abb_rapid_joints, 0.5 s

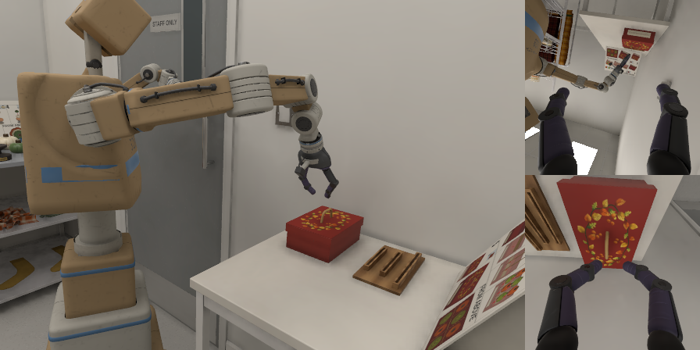R joints 107 29 -104 70 -64 8 16, 584 -236 166, 39 20 -90, -48 88 -1, 30, tips 0 -23 146, 0 23 146. L joints 32 83 5 118 -54 50 8, 333 264 367, 23 -91 -35, 91 32 -26, 126, tips 0 75 146, 0 -74 147. Torso joints 497. Base. Camera 45 -1024 450, 40 88 -25, 91 -40 5
T_ROB_R: MoveAbsJ [107.0,28.6,-103.7,70.0,-63.8,8.0,16.4], vmax, fine, tool0;
T_ROB_R: g_MoveTo 29.7;
T_ROB_R: Set_thumb [0.0,-23.2,146.1];
T_ROB_R: Set_index [0.0,23.1,146.4];
T_ROB_L: MoveAbsJ [32.1,82.8,4.9,118.3,-54.2,49.7,8.0], vmax, fine, tool0;
T_ROB_L: g_MoveTo 126.1;
T_ROB_L: Set_thumb [0.0,74.6,146.0];
T_ROB_L: Set_index [0.0,-74.1,146.5];
Set_torso [497.1];
Set_base [0.0,0.0,0.0];

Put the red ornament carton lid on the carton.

T_ROB_R: MoveAbsJ [108.8,31.2,-102.0,75.6,-66.5,7.4,19.0], vmax, fine, tool0;
T_ROB_R: g_MoveTo 30.0;
T_ROB_R: Set_thumb [0.0,-23.2,146.2];
T_ROB_R: Set_index [0.0,23.3,146.3];
T_ROB_L: MoveAbsJ [32.1,82.8,4.8,118.2,-54.1,49.7,7.9], vmax, fine, tool0;
Set_base [-0.1,0.1,0.0];
